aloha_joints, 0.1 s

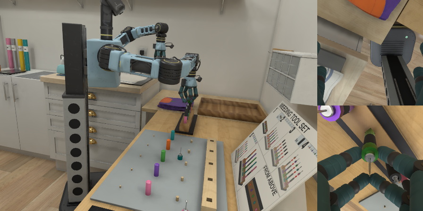R joints 83 38 -81 98 85 -96 123, 484 -136 143, 0 0 -100, 44 -90 0, 14, tips 18 -15 130, 19 15 130, -19 5 127, -19 -7 128. L joints 132 59 -107 115 -63 98 -35, 393 225 299, 0 0 -100, 0 -100 0, 112, tips 19 66 131, 19 -66 131, -19 -66 131, -19 66 131. Torso joints 622. Base. Camera 66 -1250 466, 22 93 -29, 98 -21 6
[2.295, 1.024, -1.867, 2.011, -1.099, 1.716, -0.604, 1.00, 0.019, 0.066, 0.131, 0.019, -0.066, 0.131, -0.019, -0.066, 0.131, -0.019, 0.066, 0.131, 1.449, 0.660, -1.406, 1.709, 1.486, -1.672, 2.154, 0.12, 0.018, -0.015, 0.130, 0.019, 0.015, 0.130, -0.019, 0.005, 0.127, -0.019, -0.007, 0.128, 0.622, 0.000, 0.000, 0.000]

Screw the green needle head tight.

[2.295, 1.023, -1.867, 2.010, -1.099, 1.716, -0.605, 1.00, 0.019, 0.066, 0.131, 0.019, -0.066, 0.131, -0.019, -0.066, 0.131, -0.019, 0.066, 0.131, 1.437, 0.632, -1.391, 1.705, 1.476, -1.684, 2.733, 0.00, 0.018, -0.008, 0.128, 0.019, 0.003, 0.126, -0.019, 0.002, 0.126, -0.019, -0.004, 0.126, 0.622, 0.000, 0.000, 0.000]
